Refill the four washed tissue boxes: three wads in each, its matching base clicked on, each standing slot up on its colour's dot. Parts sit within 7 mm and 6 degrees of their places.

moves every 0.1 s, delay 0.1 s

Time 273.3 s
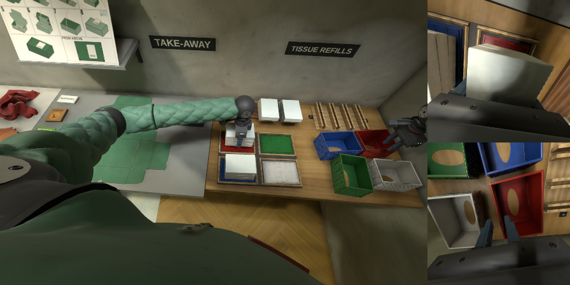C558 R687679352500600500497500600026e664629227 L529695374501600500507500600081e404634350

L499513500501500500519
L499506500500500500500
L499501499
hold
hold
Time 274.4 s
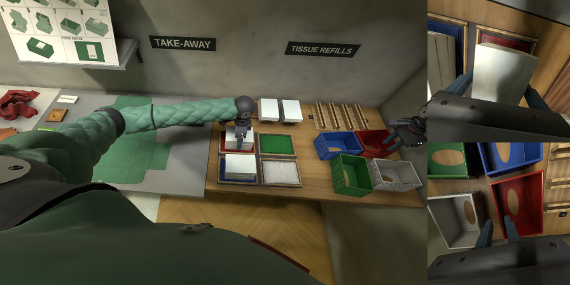C558 R687679353500600500497500600026e664629227 L529691374502600501508499600100e403633351

L499469500500495500500
L500475501500490500500
L503480501500485500500
L506486502500482500500
L509489504500481500500
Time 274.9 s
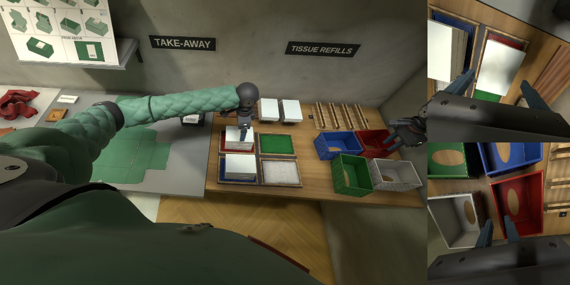C558 R688679353500600500497500600026e664628227 L530676375502600501491499600100e405630354

L512492506500481500500
L514494507500481500500
L516496507500481500500
L518497508500481500500
L518498509500482500500
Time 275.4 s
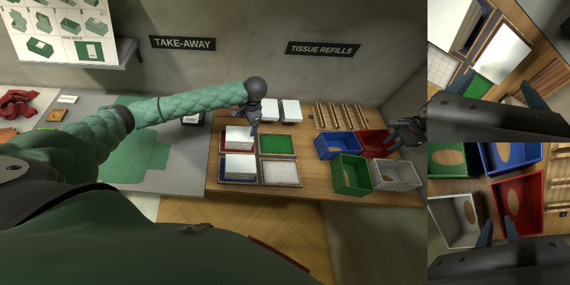C558 R687679353500600500497500600026e664628227 L537673378501600501460499592100e413633353

L518499509500481500500
L519499508500481500500
L518499508500481500500
L518500509500481500500
L518499509500482500500
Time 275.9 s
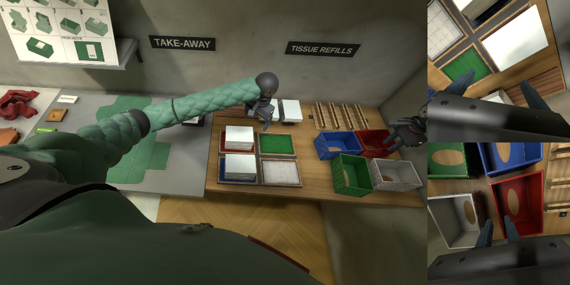C558 R687679352500600500497500600026e664628227 L547673383500600501431500572100e426638352

L519499509500482500500
L518499509500481500500
L518499508501481500500e529501500
L518499508501481500500
L517499509500482500500
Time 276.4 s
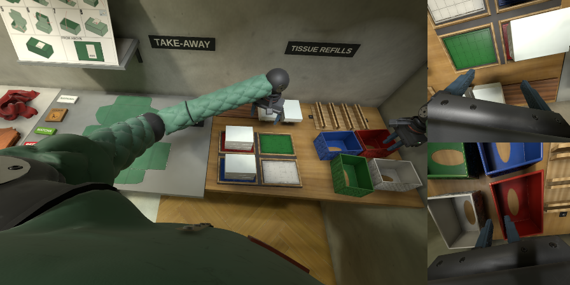C558 R687679352500600500497500600026e664628227 L558673388500600500410499544100e439641351

L517499508500483499500
L515498507501486499500
L512499505500488500500
L508498504500490500500
L506498503500492500500
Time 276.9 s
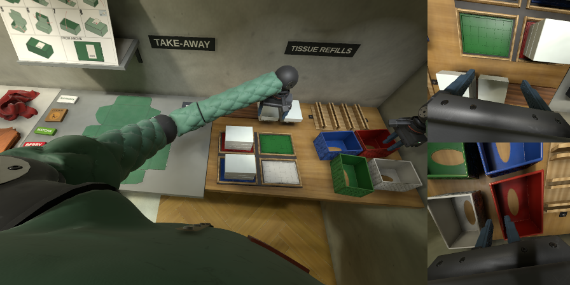C558 R687679352500600500497500600026e663628227 L566674392499600500401499517100e449642349

L503499501
hold
hold
hold
L499513500501500499462
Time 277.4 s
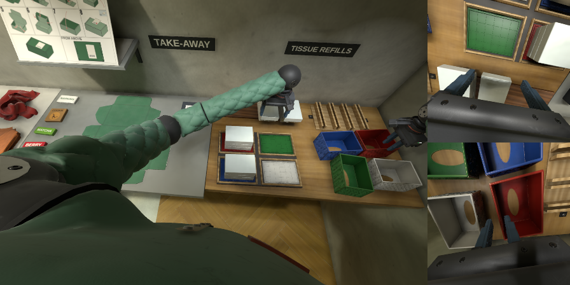C558 R687679352500600500497500600026e663628227 L568674393499600500400499510100e452642348

L499529500
L498539499
L499540500
L499540500e507506493
L499537501e508504495
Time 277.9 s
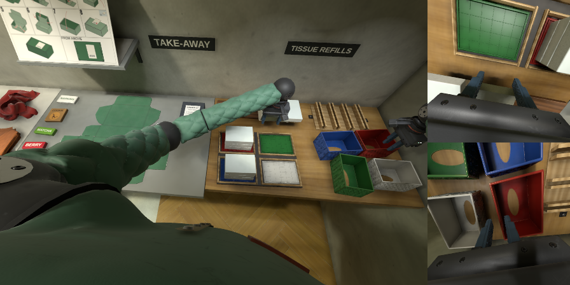C558 R687679352500600500497500600026e663628227 L569693394500600500400500510062e452647344

L499524506e510500499
L500513512
L500504519
L500500521
L500498520
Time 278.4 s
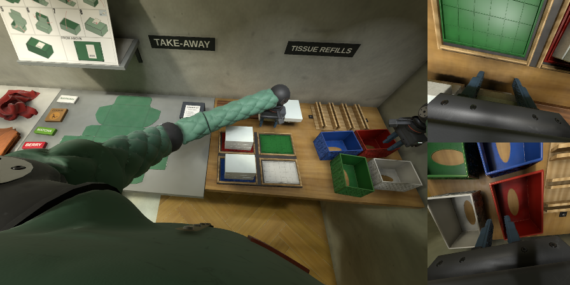C558 R687679353500600500497500600026e663628227 L569701400500600500400500510062e454647344

L501498514500500499540
L499498506
L498498500
L497498498
L498498498
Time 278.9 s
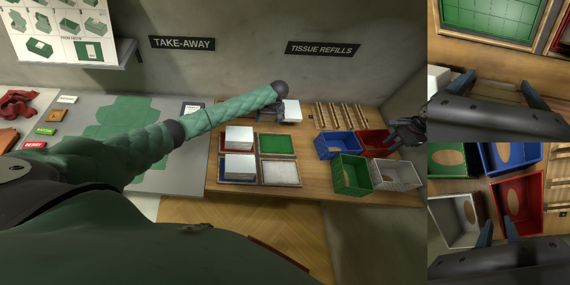C558 R687679352500600500497500600026e663628227 L569701405501600500400501510102e456644346

hold
L499499501
L500499510
L501498519
L501497524
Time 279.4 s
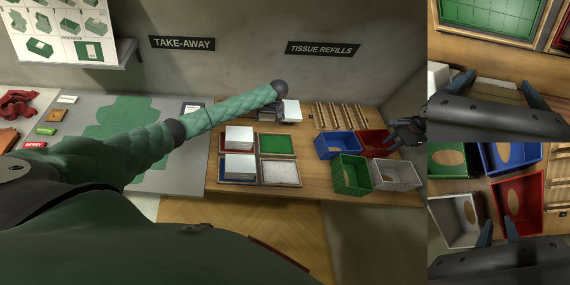C558 R687679352500600500497500600026e663628227 L570701409501600500400501510102e458643347

L501498526
L500498526
L501497525
L501498519
L500498514
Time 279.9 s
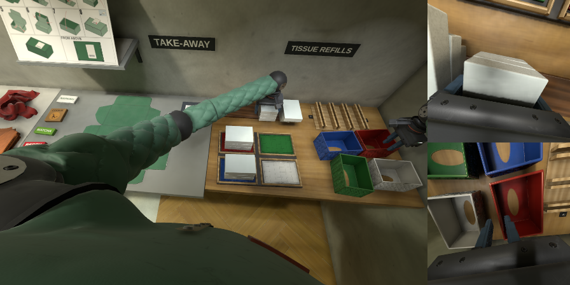C558 R687679352500600500497500600026e663628227 L571701422501600500400501510102e464637351

hold
hold
L499499499
L499499500500500500478
hold
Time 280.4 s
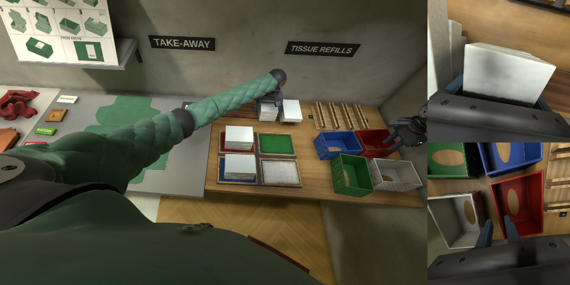C558 R687679352500600500497500600026e663628227 L571701424501600500400501510102e465636351

L499498499
hold
hold
hold
hold
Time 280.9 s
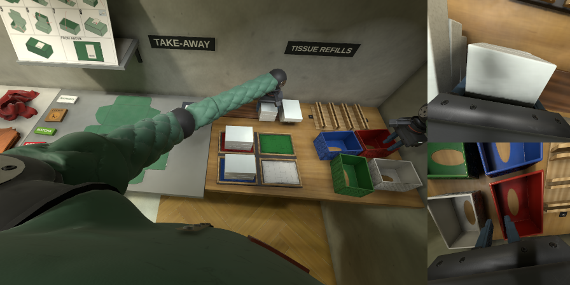C558 R687679352500600500497500600026e663628227 L571701424500600500400500510083e465636351

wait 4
L499497499
hold
hold
hold
L498484499500502500500e506490507
